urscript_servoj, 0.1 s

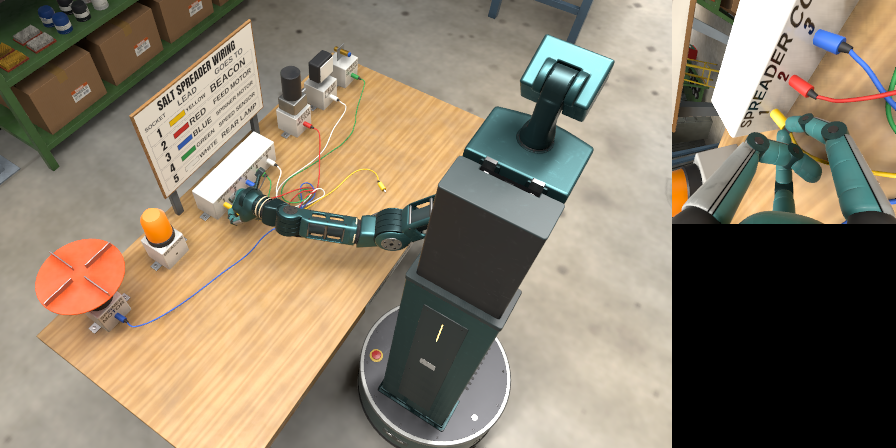R joints -118 42 55 111 32 68, -158 670 47, 2 71 -70, -2 -70 -71, 17, tips 0 29 104, 10 6 150, -9 5 150. Torso joints 575. Base. Camera -764 -92 1320, 47 31 -83, 56 -83 0
servoj([-2.0605, 0.7359, 0.9591, 1.9426, 0.5594, 1.1850])
rq_move(226)
set_thumb([0.000, 0.029, 0.104])
set_index([0.010, 0.006, 0.150])
set_middle([-0.009, 0.005, 0.150])
set_torso([0.575])
set_base([0.000, 0.000, 0.0000])

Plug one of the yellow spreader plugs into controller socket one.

servoj([-2.0614, 0.7193, 0.9916, 1.9492, 0.5634, 1.1735])
rq_move(251)
set_thumb([0.000, 0.030, 0.106])
set_index([0.000, 0.001, 0.146])
set_middle([0.000, 0.000, 0.146])
set_base([0.000, 0.000, -0.0004])
